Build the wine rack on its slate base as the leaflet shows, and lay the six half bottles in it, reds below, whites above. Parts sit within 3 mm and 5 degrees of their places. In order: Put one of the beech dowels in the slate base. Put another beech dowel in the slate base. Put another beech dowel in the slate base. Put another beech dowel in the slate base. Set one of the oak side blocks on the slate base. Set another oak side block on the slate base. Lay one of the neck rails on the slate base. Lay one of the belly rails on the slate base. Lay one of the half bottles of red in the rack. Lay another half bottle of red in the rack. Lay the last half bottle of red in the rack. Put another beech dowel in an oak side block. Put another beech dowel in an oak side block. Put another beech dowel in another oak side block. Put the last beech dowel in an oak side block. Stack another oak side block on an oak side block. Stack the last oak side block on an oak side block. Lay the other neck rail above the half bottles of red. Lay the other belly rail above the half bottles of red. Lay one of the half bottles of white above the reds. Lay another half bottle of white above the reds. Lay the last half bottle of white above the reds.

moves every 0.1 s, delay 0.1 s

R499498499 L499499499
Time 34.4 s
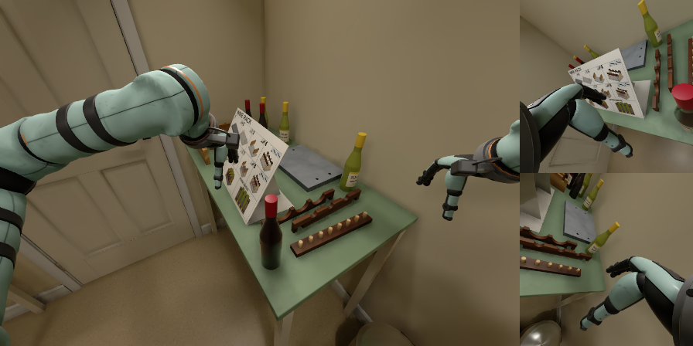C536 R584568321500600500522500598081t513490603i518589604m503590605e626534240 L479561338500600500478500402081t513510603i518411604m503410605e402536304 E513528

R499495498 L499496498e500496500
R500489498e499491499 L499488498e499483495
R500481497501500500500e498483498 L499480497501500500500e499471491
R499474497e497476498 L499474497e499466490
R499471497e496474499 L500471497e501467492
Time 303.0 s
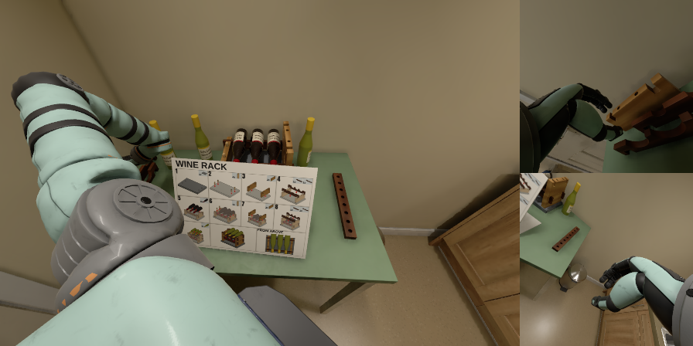C547 R604572251500600500533500594026t512520605i520559605m506559605e609531156 L376626360464590476589541521036t513485605i519437605m505436605e409538329 E542546

L470505493493516503500
L472505494493515503500
L475504495494513502500
L479503496495511502500
L484502496496509501500
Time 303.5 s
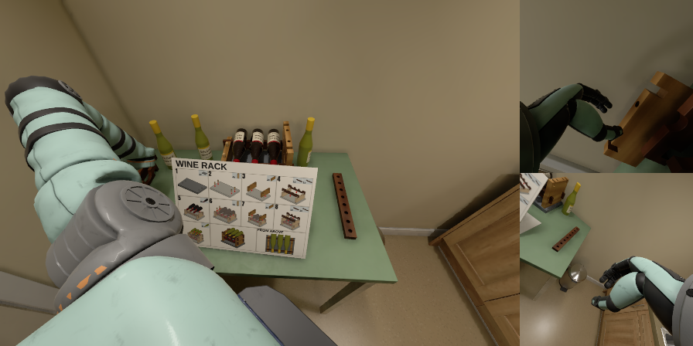C547 R604572251500600500533500594026t512520605i520559605m506559605e609531156 L360629358453585475588546490036t513485605i519437605m505436605e407539328 E542546

L489501497497506501500
L495499498
L499498498500501500500
hold
hold
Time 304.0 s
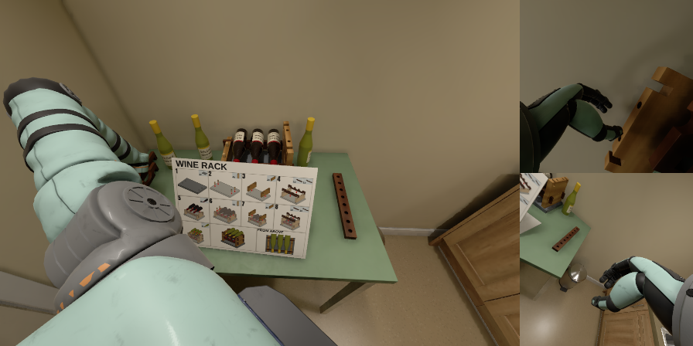C547 R604572251500600500533500594026t512520605i520559605m506559605e609531156 L356630357451584476587546482036t513485605i519437605m505436605e407539327 E542546

hold
L513494509500498499500
L526489519499497497500
L535485525499496496500
L538485527499495496500e510499509
L530488523499496496500
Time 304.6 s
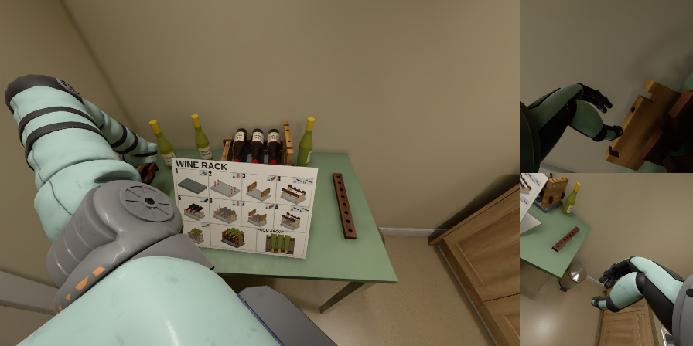C547 R604572251500600500533500594026t512520605i520559605m506559605e610531156 L366626364455585473589543485036t513485605i519437605m505436605e408538328 E542546

L516493515500498496500
L491504497501501500500
L470512482502505504500
L465513477502505505500
L470510478501504504500
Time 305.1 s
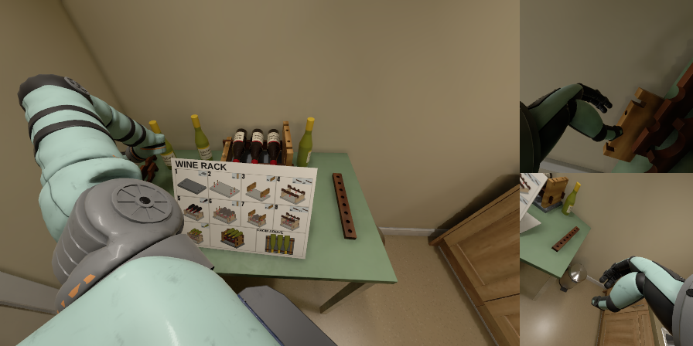C547 R604573251500600500533500594026t512520605i520559605m506559605e609531156 L367627367456586473590541485036t513485605i519437605m505436605e409539330 E542546

L478507483501503503500
L485505488501502502500
L492502493
hold
hold
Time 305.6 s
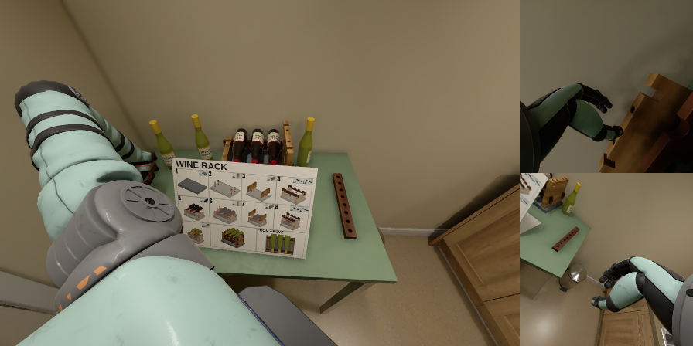C547 R604572251500600500533500594026t512520605i520559605m506559605e610531156 L356631360451584477587546482036t513485605i519437605m505436605e408541329 E542546

hold
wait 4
L500508498
L500518497
L500519497
L500516497
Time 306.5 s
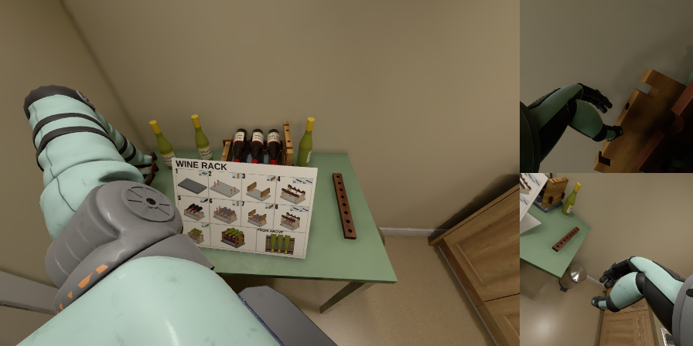C547 R604572251500600500533500594026t512520605i520559605m506559605e609531156 L356636359451584477587546482036t513485605i519437605m505436605e409545331 E542546

L499512497
L500509498
L501504498
hold
hold
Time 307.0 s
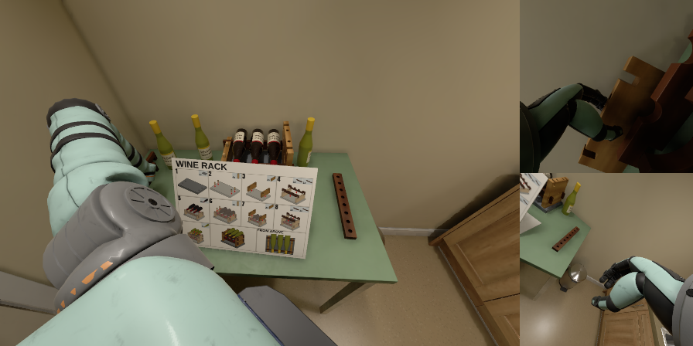C547 R604572251500600500533500594026t512520605i520559605m506559605e610531156 L356643358451584477587546482036t513485605i519437605m505436605e410551332 E542546

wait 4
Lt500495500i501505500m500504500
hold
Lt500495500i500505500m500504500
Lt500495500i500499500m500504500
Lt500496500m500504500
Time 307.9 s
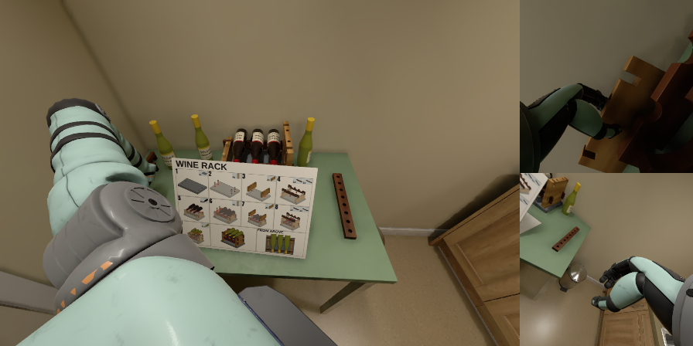C547 R604572251500600500533500594026t512520605i520559605m506559605e609531156 L356643358451584477587546482027t513480605i520441605m505440605e410550332 E542546

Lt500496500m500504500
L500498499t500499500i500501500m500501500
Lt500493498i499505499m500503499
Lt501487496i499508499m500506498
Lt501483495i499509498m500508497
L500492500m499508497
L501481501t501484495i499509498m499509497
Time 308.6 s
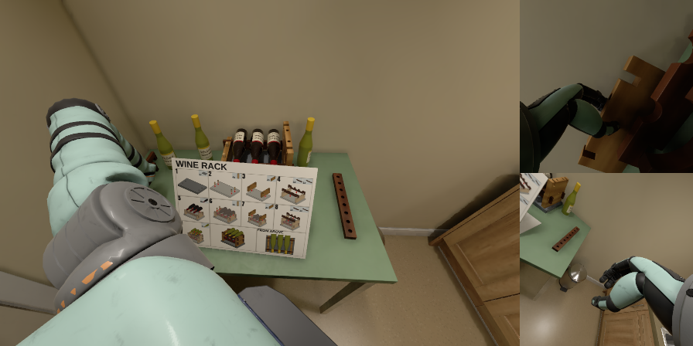C547 R604572251500600500533500594026t512520605i520559605m506559605e609531156 L356642358451584477587546482020t513476604i520443605m506443605e410550332 E542546

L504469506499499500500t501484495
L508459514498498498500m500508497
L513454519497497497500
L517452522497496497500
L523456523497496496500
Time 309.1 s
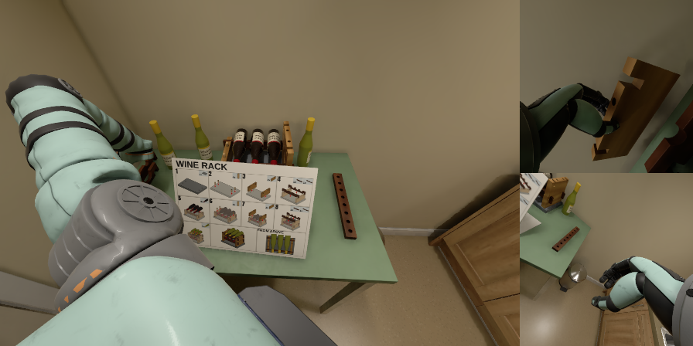C547 R604572251500600500533500594026t512520605i520559605m506559605e610531156 L361623365455585472589542484017t513474604i520444605m505444605e408538328 E542546

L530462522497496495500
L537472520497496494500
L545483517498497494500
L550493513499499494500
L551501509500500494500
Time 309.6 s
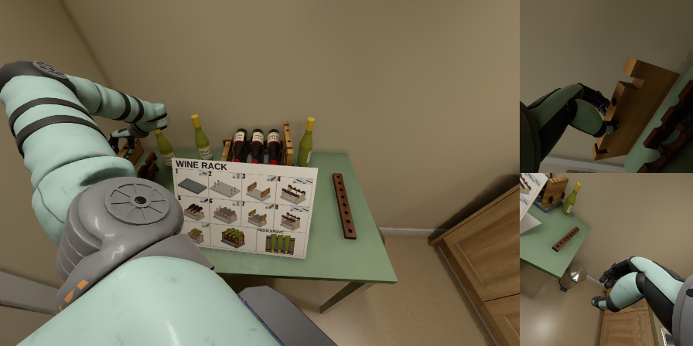C547 R604572251500600500533500594026t512520605i520559605m506559605e610531156 L381609376466588466594531488017t513474604i520444605m505444605e409533327 E542546

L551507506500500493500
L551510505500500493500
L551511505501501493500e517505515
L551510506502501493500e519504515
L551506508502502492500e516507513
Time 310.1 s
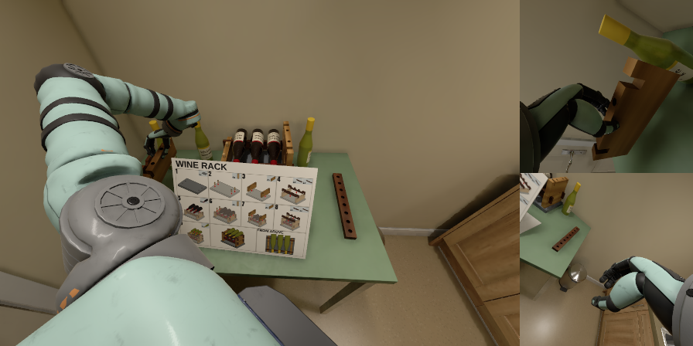C547 R604572251500600500533500594026t512520605i520559605m506559605e610531156 L409615381477592467597519487017t513474604i520444605m505444605e415537334 E542546

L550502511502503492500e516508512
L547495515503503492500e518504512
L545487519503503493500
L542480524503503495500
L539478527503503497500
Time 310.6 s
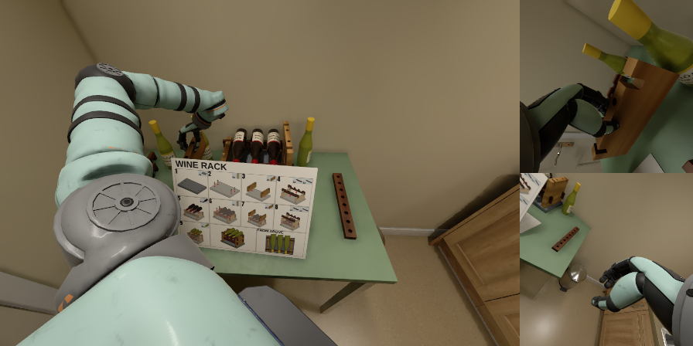C547 R604572251500600500533500594026t512520605i520559605m506559605e609530155 L436613390488595472598507482017t513474604i520444605m505444605e425539341 E542546

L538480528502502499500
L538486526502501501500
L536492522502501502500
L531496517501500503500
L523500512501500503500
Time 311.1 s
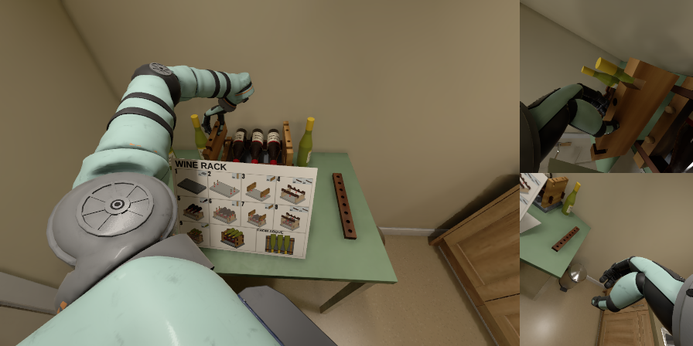C547 R603572251500600500533500594026t512520605i520559605m506559605e609530155 L456606404488596475598507480017t513474604i520444605m505445605e445542348 E542546

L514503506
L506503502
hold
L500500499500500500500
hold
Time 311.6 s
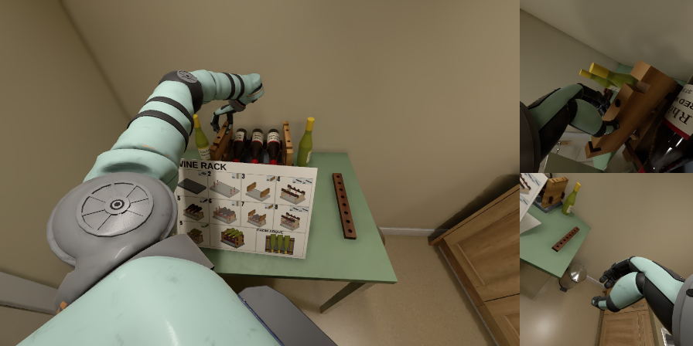C547 R603572251500600500533500594026t512520605i520559605m506559605e609530155 L461608407485596475597510480017t513475604i520445605m505445604e456546350 E542546

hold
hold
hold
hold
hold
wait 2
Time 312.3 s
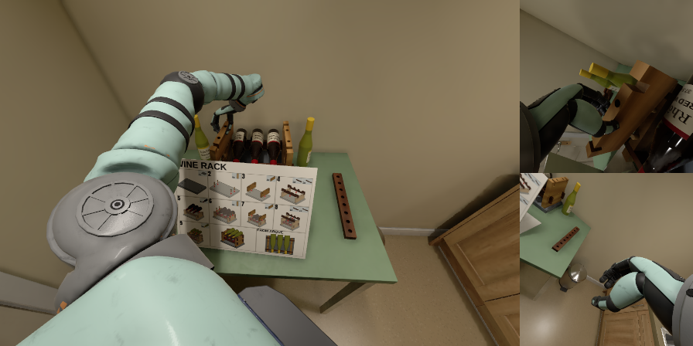C547 R603572251500600500533500594026t512520605i520559605m506559605e609530155 L462608407485596475597510480017t513475604i520445605m505445604e457546350 E542546

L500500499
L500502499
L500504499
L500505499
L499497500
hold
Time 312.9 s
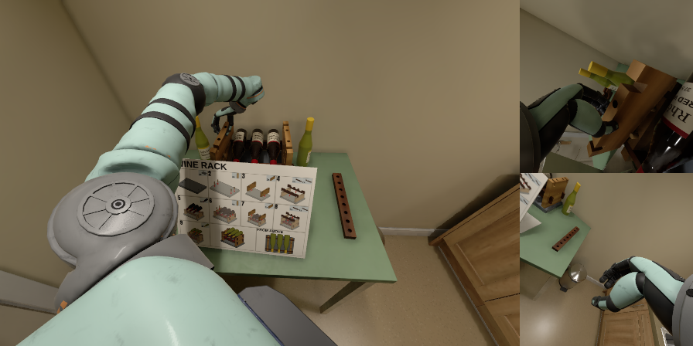C547 R603572251500600500533500594026t512520605i520559605m506559605e609531156 L462609408485596475597510480017t511474604i519445605m505445604e457547351 E542546

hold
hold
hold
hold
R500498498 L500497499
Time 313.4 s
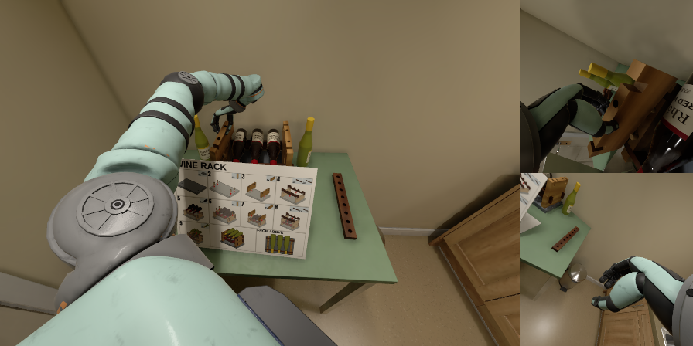C547 R603572251500600500533500594026t512520605i520559605m506559605e609530155 L461609407485596475597510480017t512474604i520445605m505445604e456546350 E542546

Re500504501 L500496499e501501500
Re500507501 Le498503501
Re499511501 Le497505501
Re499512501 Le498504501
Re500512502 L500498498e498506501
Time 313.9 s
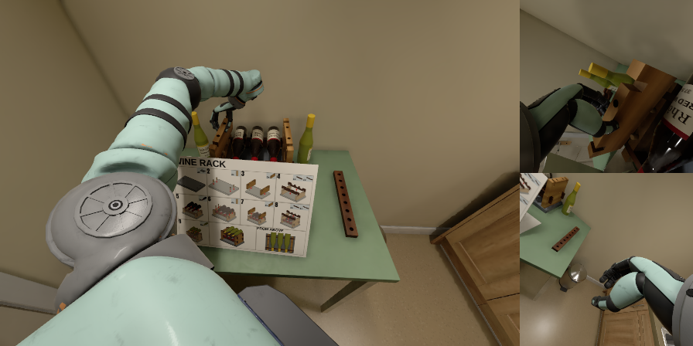C547 R603568250500600500533500594026t512520605i520559605m506559605e608529154 L461605407485596475597510480017t512474604i520445605m505445604e455543350 E542546

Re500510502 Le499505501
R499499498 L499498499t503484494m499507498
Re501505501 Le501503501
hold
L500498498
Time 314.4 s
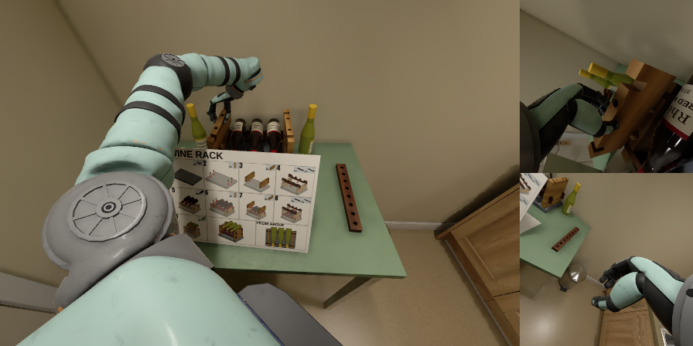C548 R601562248500600500533500594026t512520605i520559605m506559605e606526153 L459598405485596475597510480017t513474604i520444605m505444605e452539349 E542546

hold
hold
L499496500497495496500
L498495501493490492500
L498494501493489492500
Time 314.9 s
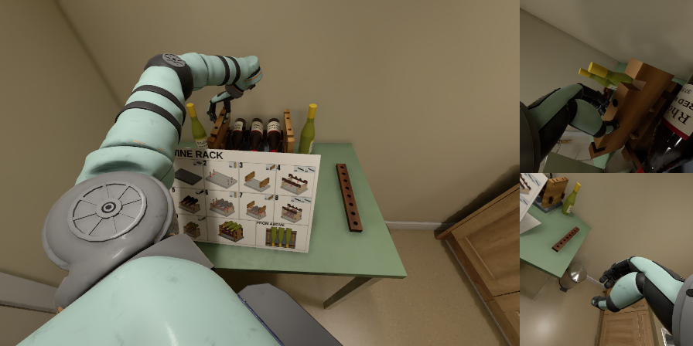C548 R601562248500600500533500594026t512520605i520559605m506559605e606526153 L459598405488596473598507483017t513474604i520444605m505444605e453539349 E542546

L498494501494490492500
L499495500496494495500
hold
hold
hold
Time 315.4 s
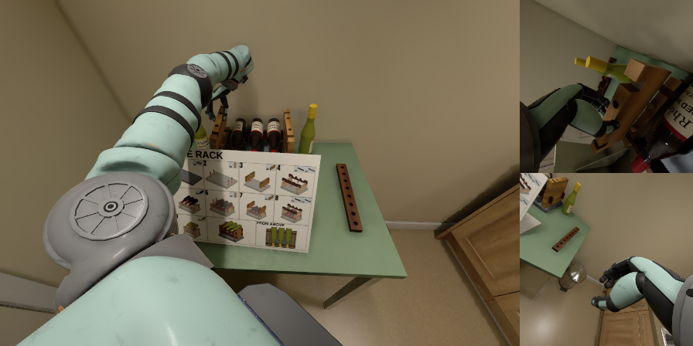C548 R601562248500600500533500594026t512520605i520559605m506559605e606526153 L459596406503593463600496496018t513474604i520444605m505444605e461544349 E542546

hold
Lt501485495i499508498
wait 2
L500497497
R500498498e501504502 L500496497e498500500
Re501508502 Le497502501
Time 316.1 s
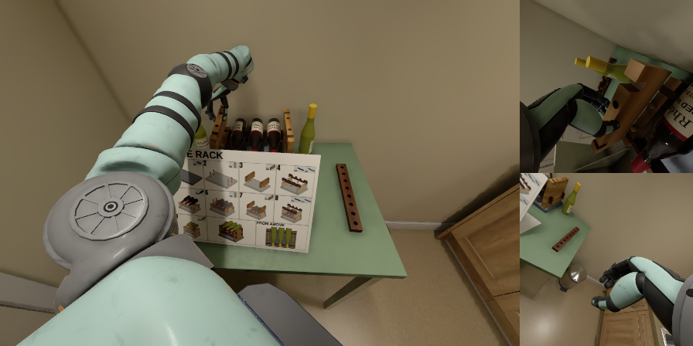C548 R601562248500600500533500594026t512520605i520559605m506559605e606526153 L459596406502593464600496496018t513474604i520444605m505444605e461543349 E542546

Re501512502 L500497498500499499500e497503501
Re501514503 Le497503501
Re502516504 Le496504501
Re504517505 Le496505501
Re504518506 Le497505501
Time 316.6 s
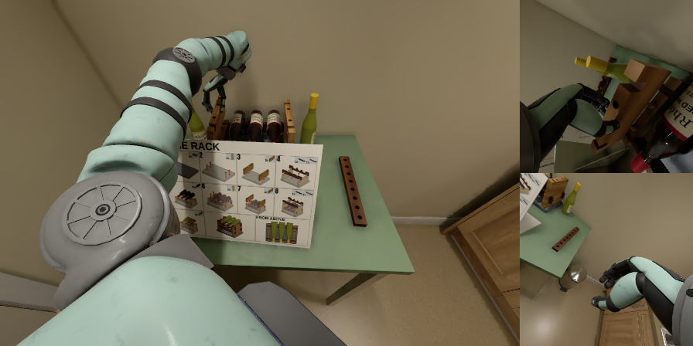C549 R599553246500600500533500594026t512520605i520559605m506559605e604524152 L457588404503593464600496497018t513474604i520444605m505444605e456536348 E542546

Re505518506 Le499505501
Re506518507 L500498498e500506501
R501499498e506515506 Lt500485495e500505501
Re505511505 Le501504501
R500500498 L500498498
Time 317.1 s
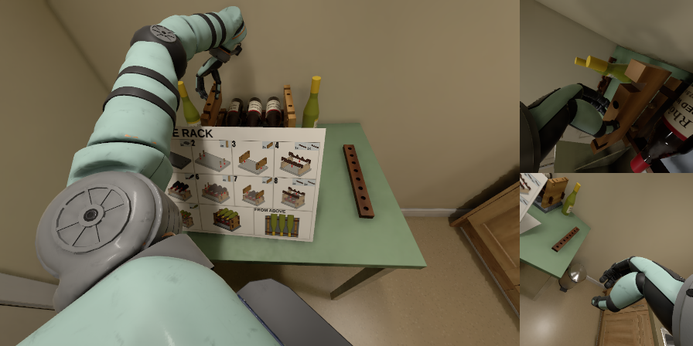C550 R597544243500600500533500594026t512520605i520559605m506559605e604523152 L454578401503593464600495497018t513475604i520444605m505444605e451529345 E542546

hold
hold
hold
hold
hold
